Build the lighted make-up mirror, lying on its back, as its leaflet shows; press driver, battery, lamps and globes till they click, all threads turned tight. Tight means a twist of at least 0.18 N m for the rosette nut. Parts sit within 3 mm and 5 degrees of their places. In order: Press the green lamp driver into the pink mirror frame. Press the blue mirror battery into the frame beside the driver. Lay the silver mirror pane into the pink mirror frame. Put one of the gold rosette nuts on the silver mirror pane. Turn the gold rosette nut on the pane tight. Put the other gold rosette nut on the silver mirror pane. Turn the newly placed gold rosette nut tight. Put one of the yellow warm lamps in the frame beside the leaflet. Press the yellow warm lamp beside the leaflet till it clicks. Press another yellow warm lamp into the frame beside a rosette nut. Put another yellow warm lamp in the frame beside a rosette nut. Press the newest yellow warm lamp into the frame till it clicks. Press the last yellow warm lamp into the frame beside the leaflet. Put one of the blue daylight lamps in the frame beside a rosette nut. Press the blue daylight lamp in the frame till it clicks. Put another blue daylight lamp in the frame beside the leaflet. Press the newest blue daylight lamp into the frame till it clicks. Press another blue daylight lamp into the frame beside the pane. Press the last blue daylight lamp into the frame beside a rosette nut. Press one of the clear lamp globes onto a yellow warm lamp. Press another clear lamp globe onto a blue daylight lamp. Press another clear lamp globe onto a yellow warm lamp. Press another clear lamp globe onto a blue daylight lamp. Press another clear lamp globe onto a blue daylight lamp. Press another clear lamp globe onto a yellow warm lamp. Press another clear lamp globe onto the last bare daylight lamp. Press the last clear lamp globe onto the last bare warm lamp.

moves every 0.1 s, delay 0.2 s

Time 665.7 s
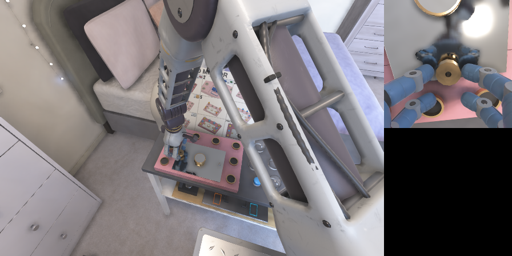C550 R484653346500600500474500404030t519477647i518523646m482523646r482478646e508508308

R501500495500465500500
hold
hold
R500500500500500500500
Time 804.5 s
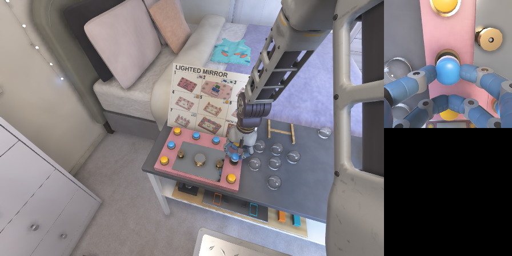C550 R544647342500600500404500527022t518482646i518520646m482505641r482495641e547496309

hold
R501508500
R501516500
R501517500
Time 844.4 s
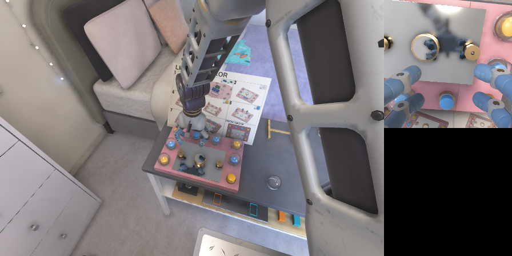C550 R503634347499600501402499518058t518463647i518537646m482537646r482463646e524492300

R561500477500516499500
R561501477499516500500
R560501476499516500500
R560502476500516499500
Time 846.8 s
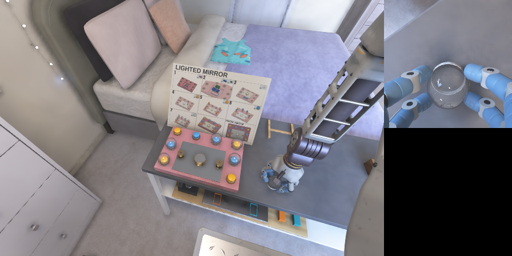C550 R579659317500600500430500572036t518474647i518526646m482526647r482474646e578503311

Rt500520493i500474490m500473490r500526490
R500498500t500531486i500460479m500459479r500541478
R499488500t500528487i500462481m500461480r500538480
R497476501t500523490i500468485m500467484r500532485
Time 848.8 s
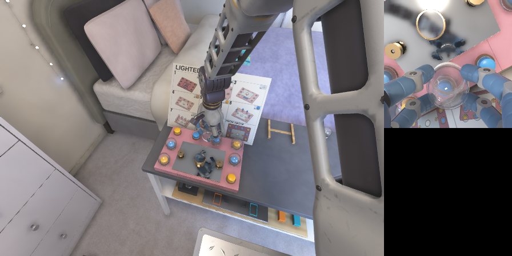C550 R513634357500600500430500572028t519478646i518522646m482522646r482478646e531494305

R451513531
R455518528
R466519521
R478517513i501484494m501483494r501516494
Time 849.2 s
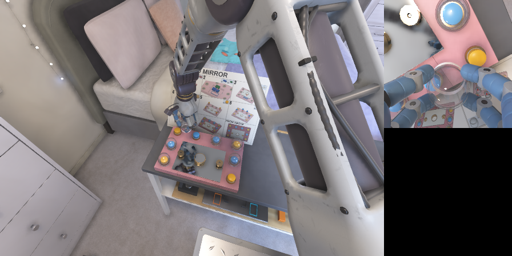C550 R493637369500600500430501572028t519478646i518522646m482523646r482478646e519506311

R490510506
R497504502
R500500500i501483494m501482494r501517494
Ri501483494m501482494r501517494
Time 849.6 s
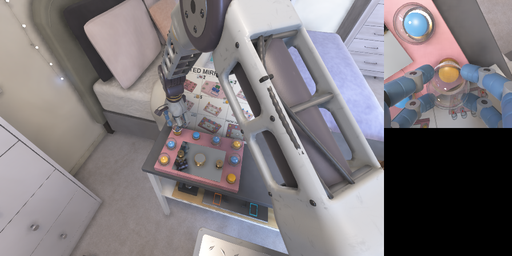C550 R482644376500600500430500572028t519478646i518522646m482523646r482478646e513516316

R500501500i501483494m501482494r501517494
R500511500i501483494m501482494r501517494
R500520500i501483494m501482494r501517494
R500519500i501483494m501482494r501517494
R500512500i502483494m502482494r502517494
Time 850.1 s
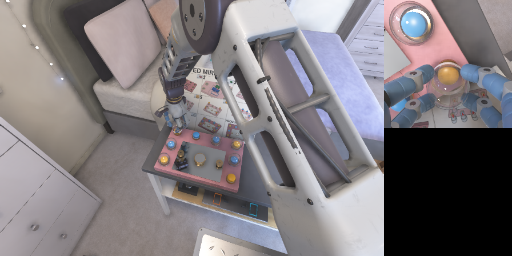C550 R483647375500600500430500572028t519478646i518522646m482523646r482478646e512517316

R500506500i502483494m502482494r502517494
Ri502483494m502482494r502517494
Ri502483494m502482494r502517494
Ri502483494m502482494r502517494
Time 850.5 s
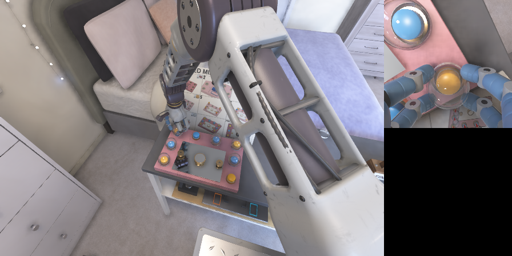C550 R482652376500600500430500572028t519478646i518522646m482523646r482478646e511521318

R500501500i502483494m502482493r502517494
R500507499i502483494m502482493r502517494
R500513499i502483494m502482494r502517494
R501518498t499513495i502483494m502482494r502518494
R501522498t500515495i500480493m500479493r500520493
R501522498t500519492i500474489m500473489r500526489
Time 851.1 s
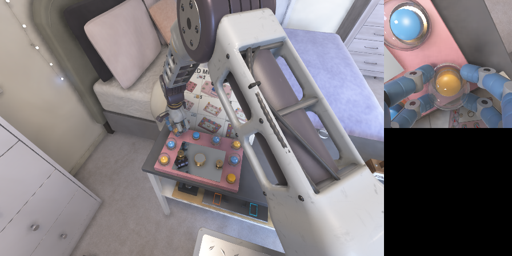C550 R482653376500600500430499572028t519478646i518522646m482523646r482478646e511522319

Rt499525489i500466484m500465484r500534484
Rt499528487i500462480m500461480r500539480
Rt499531485i500459477m500458477r500543477
R502519497t499524489i500467484m500466484r500534484
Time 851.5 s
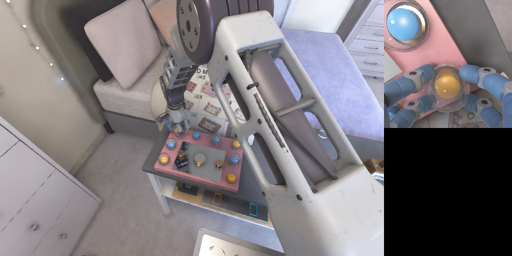C550 R482654376500600501430499572026t520479645i518521644m482521644r482478644e511522319

R501511498t499508498i500488497m500487497r500513497
R501504499t500499500i500500501m500500501r500500501
R500501499t500499500
R500501499t500499500i500500499m500500499r500500499
R500501499i500500499r500500499
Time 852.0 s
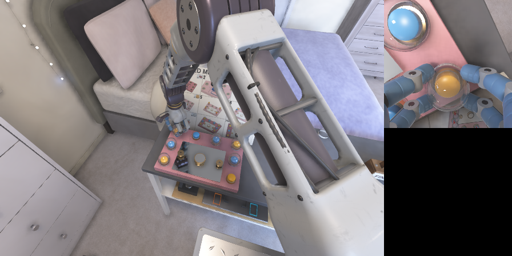C550 R482653376500600500430500572029t520477645i518522645m482523645r482477645e511522319

R501498499t499498500i500502500m500502500r500498500
R502487499t499492500i500507501m500507501r500492501
R505474498t498487501i500513501m500513501r500486502
R518463494t499489501i500514501m500513501r500489502
R533460488i500508501m500507501
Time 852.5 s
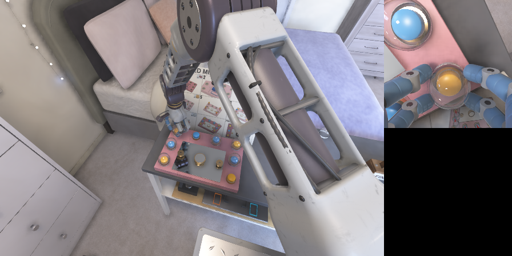C550 R483651375500600500430500572036t520474645i518526645m482527645r482474645e512520318

R547469484
R556481482
R562492482i500499500
R563497482
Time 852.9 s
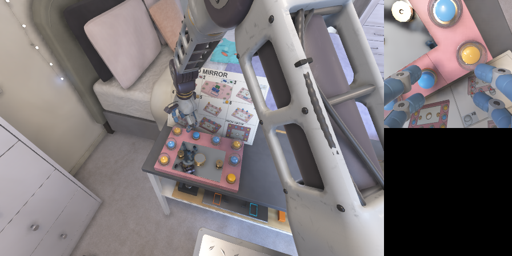C550 R496636371500600501430499572058t519463646i518538646m482538647r482464647e521505311

R564500485
R564500487
R565500489
R565500491
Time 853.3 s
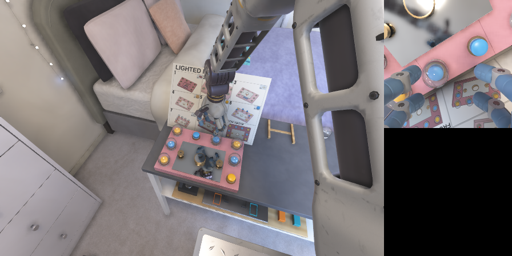C550 R519634364499600500430499572058t519463646i518537646m482537647r482464647e536496308

R565500493
R565501495
R566500497
R566500500
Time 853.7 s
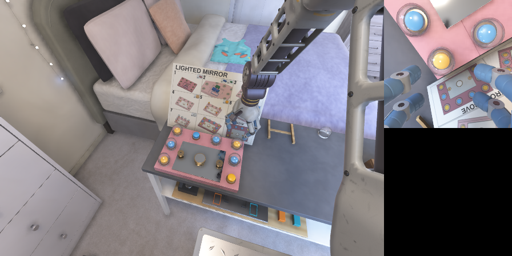C550 R551634360499600500430499572058t519463646i518537646m482537647r482463647e552494307

R565500502
R565500504
R565500506
R565500508
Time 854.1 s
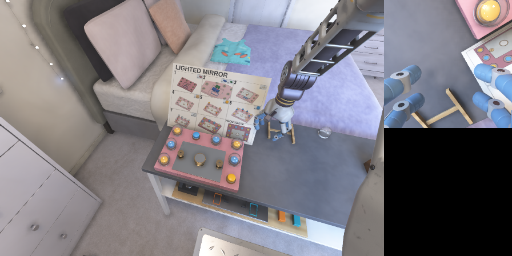C550 R579634360499600500430499572058t519463646i518537646m482537647r482463647e569495306

R564501510
R564500512
R564500515
R563501517
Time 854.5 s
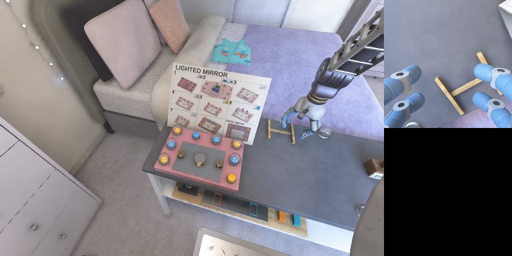C550 R607634364499600500430499572058t519463646i518537646m482537647r482463647e584501307

R562506518
R560511519
R556520520
R550527519
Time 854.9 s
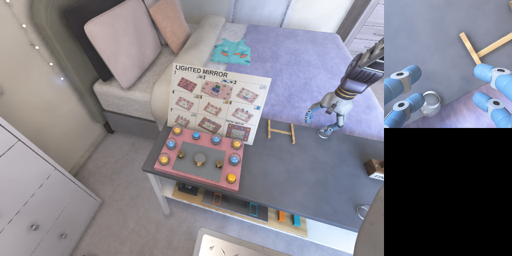C550 R631634370499600500430500572058t519463646i518537646m482537647r482463647e598512309

R537529515
R523524510
R510514505
hold
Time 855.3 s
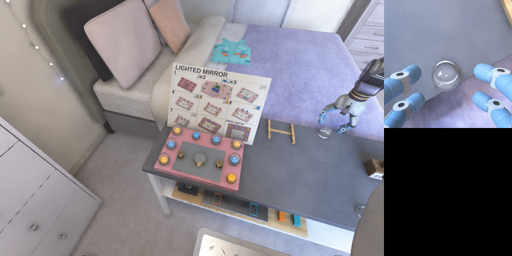C550 R656645379499600499430500572058t519463646i518537646m482537647r482463647e610533314

hold
hold
R499513502t500501500i500498500m500498500r500502500
R499525503t500505500i500495500m500495500r500505500
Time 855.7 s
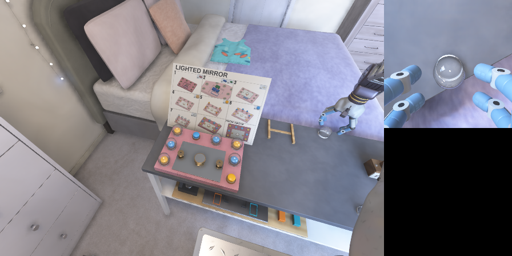C550 R658649381500600500430500572058t519463646i518537646m482537647r482463647e612538315

R499527502t500508500i500492500m500492500r500509500
R500518500t500510500i500490500m500489500r500511500
R500510500t500511500i500489500m500488500r500511500
Rt500509498i500487497m500486497r500513497
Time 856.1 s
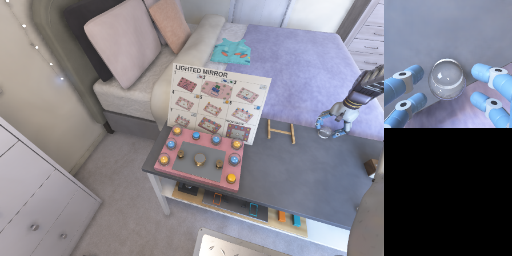C550 R658656381500600500430500572050t519468646i518533646m482533647r482468647e613543316

R500500500t500499500i500500501m500499500r500501500
Rt500505499i500492499m500492498r500509498
Rt500517494i500476491m500476491r500526490
R500498500t500527489i500463482m500463482r500538481
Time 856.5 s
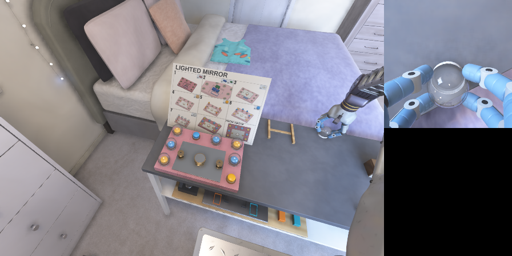C550 R658659381500600500430500572032t519476646i518524646m482523646r482476646e613545317

R499488500t500522490i500467484m500467484r500534483
R496475498t499519492i500470487m500471487r500531486
R486462493t499517494i500473489m500474489r500527489
R474457487t499516494i500474490m500475490r500526489
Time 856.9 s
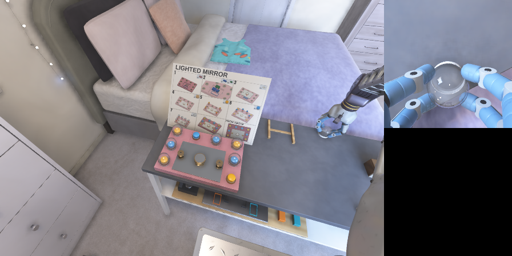C550 R658657381500600500430500572028t520479645i518523646m482521646r482479646e613543316

R460463481t499515494i500475490m500476490
R450476476t499516494
R445487473r500525490
R444495472t499517493i500473488m500474489r500527488
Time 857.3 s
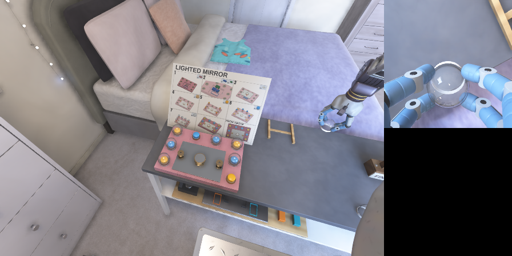C550 R647641376500600501430500572028t520479645i518523646m482521646r482478646e605523312

R443499471t499518493i500472488m500473489r500528488
R443500471t499517493m500474489
R443500472i500473489
R443500472r500527488
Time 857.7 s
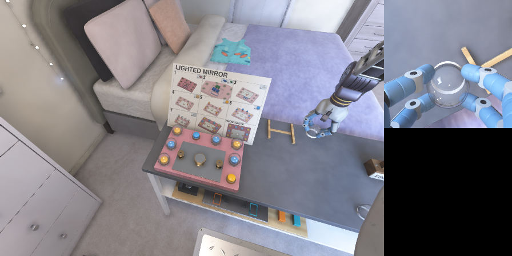C550 R623638363500600501430500572028t520479645i518523646m482521646r482478646e593506307

R443500472
R443500472
R443500472
R443500471
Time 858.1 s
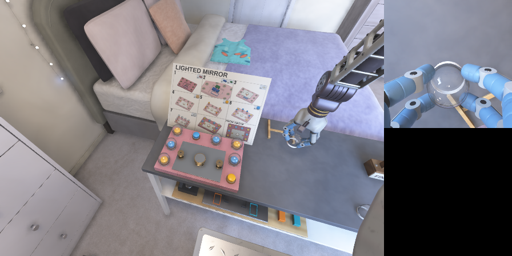C550 R599637350500600501430500572028t520479645i518523646m482521646r482478646e580496303

R443501472
R442501472
R442502472
R443503472
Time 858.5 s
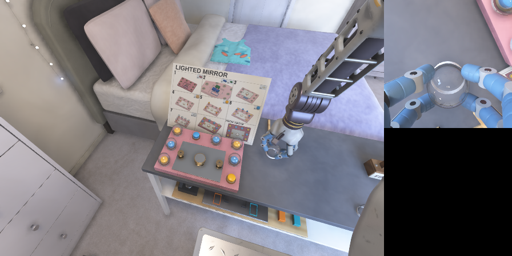C550 R574638338500600500430500572028t520479645i518523646m482521646r482478646e567489300

R445507472
R448511474
R459513480
R472513486
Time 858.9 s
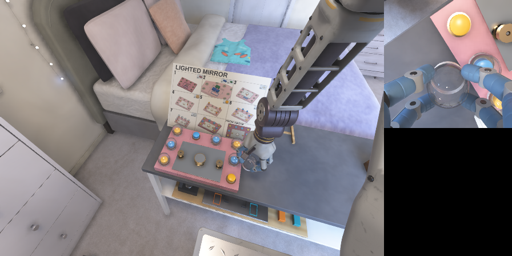C550 R550639325500600500430500572028t520479645i518523646m482521646r482478646e551486298

R486508493
Ri501473489m501475490r501527489
R500500500i501473489m501475490r501527489
R500500500i501473489m501475490r501527489
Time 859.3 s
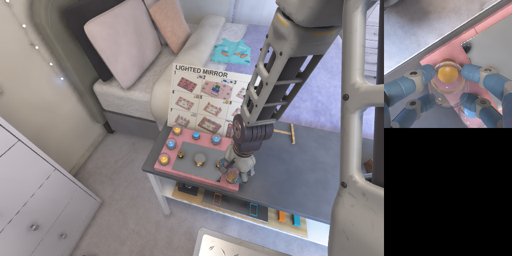C550 R537644318500600500430500572028t520479645i518523646m482521646r482478646e541489301

R500501500i501474489m501475489r501527488
R501510501i501474490m501475490r501527489
R503518501i501473489m501475490r501527489
R502518501i501473489m501475490r501527489
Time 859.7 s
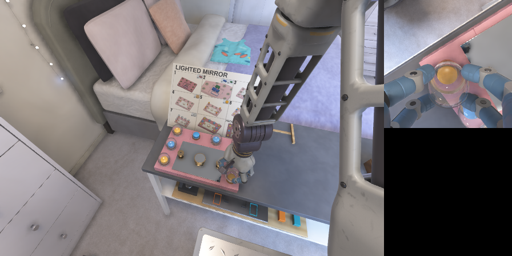C550 R537644318500600500430500572028t520479645i518523646m482521646r482478646e541489301

R501512500i501474489m501475490r501527489
R500507500t498517494i501474490m501475490r501527489
Ri501474489m501475490r501527489
Ri502474489m502475489r502527489
